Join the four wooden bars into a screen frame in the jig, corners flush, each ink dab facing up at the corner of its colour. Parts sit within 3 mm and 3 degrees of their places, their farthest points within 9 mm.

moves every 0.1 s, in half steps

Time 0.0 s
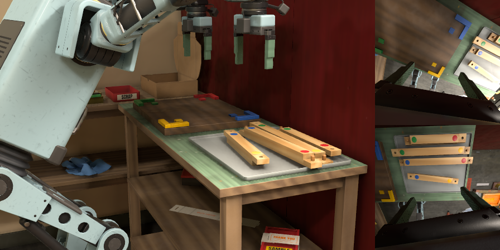C515 R543546575500600500554501416110e499490511 L507549659500600500554500416110e448505707

hold
B500499499
B500496495
B500491490
B500486485
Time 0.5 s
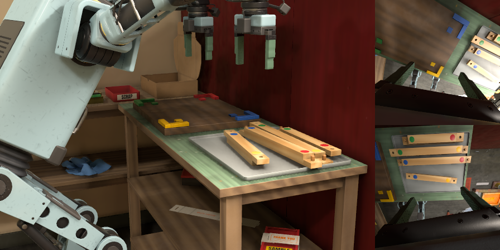C515 R543545571500600500553500415110e499490508 L509549656500600500553500415110e450505704

B500482481
B500478477
B500475473
B500472469
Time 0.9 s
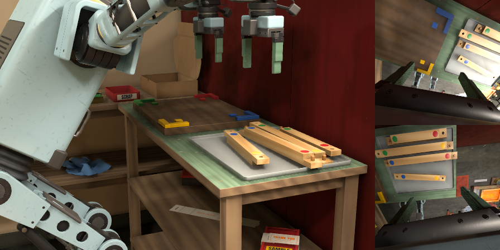C515 R545546553500600500547500411110e497490493 L517549640500600500547500412110e462505692

B500469466
B499466463
B499465462
B499464461
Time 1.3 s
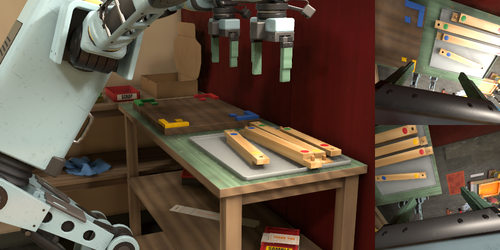C515 R546546524500600501536501407110e491490469 L527549613500600500537500407110e479505671

B499464460
B499463459
B500463460
B500464461
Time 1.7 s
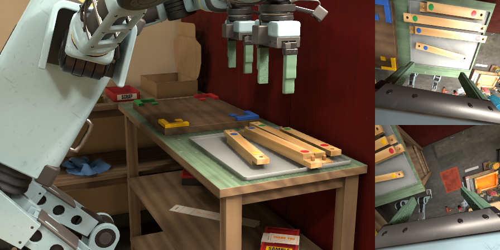C515 R543546491500600501524501403110e482490444 L536549582500600500525501403110e495505646

B499467463
B499469465
B500471468
B500473472
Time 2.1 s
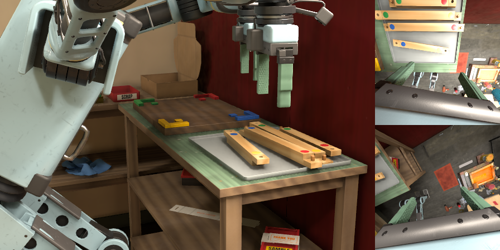C515 R537546464500600501514501401110e471490424 L539549555500600501514501401110e506505623

B500477475
B500481479
B500485483
B500490489
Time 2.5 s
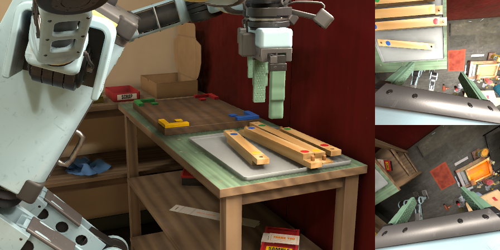C515 R532546447500600501507501400110e463490411 L540549538500600501508501400110e511505608

B500494494
hold
hold
L503504508500494500460
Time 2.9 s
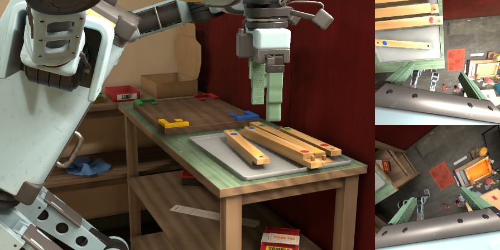C515 R531546444500600501506501400110e462490409 L541549535500600501507501400110e512505606

L505508514500486500460
L510514523500474500460
L515518533500462500500
L518522545500452500500
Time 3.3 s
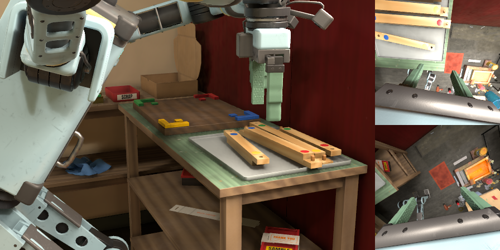C515 R531546444500600501506501400110e462490409 L543552540500600501526501403063e512506610

L521526550500448500500
L521528550500446500500
L521528550500444500500
L521528552500444500500
